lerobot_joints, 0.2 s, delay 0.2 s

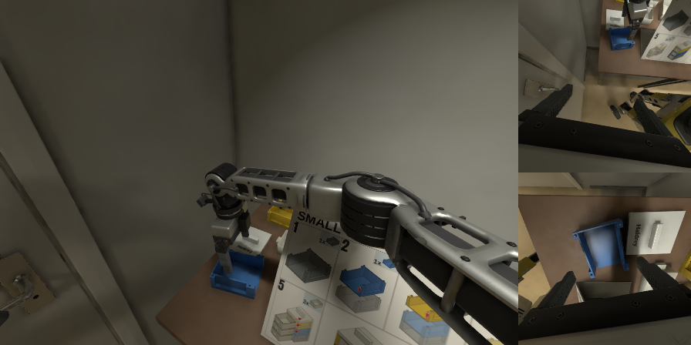R joints 85 -2 -96 55 -92 89 -11, 508 19 963, -4 -10 -99, 93 -36 0, 110. L joints 7 68 36 138 -75 106 5, 298 294 1166, 36 -33 -87, -68 -73 0, 110. Torso joints 483. Base. Head -5 27. Camera 131 -7 1385, 88 -7 -46, -8 -100 0
{"right_j1.pos": 84.8, "right_j2.pos": -2.3, "right_j3.pos": -95.7, "right_j4.pos": 54.7, "right_j5.pos": -92.2, "right_j6.pos": 88.7, "right_j7.pos": -11.5, "right_grip.pos": 100, "left_j1.pos": 7.5, "left_j2.pos": 68.2, "left_j3.pos": 35.8, "left_j4.pos": 137.6, "left_j5.pos": -74.7, "left_j6.pos": 105.6, "left_j7.pos": 4.8, "left_grip.pos": 100, "t1.pos": 483.2, "forward.pos": 0.0, "left.pos": 0.0, "turn_left.pos": 0.0, "pan.pos": -4.8, "tilt.pos": 27.5}

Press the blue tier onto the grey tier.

{"right_j1.pos": 83.9, "right_j2.pos": -4.1, "right_j3.pos": -96.5, "right_j4.pos": 52.7, "right_j5.pos": -92.8, "right_j6.pos": 88.1, "right_j7.pos": -12.2, "right_grip.pos": 100, "left_j1.pos": 7.4, "left_j2.pos": 68.1, "left_j3.pos": 35.9, "left_j4.pos": 137.6, "left_j5.pos": -74.7, "left_j6.pos": 105.7, "left_j7.pos": 4.8, "left_grip.pos": 100, "t1.pos": 483.2, "forward.pos": -0.1, "left.pos": 0.0, "turn_left.pos": 0.0, "pan.pos": -4.8, "tilt.pos": 27.5}
